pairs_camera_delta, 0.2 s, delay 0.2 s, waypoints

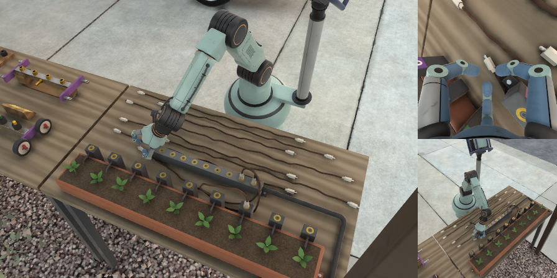R -253 29 1318, -51 39 76, 80 55 25, 30, tips 0 -23 133, 20 12 133, -20 11 132. Base. Camera 1908, -3 -64 -77

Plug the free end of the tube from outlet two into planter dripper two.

position x=-9 y=+7 z=+9 rotation rx=+0.2 ry=+3.8 rz=+4.5 grip=-13 thumb thumb_x=+0 thumb_y=+7 thumb_z=-3 index index_x=-10 index_y=-6 index_z=-5 middle middle_x=+10 middle_y=-5 middle_z=-5 | base forward=-1 left=+0 turn_left=+0.0
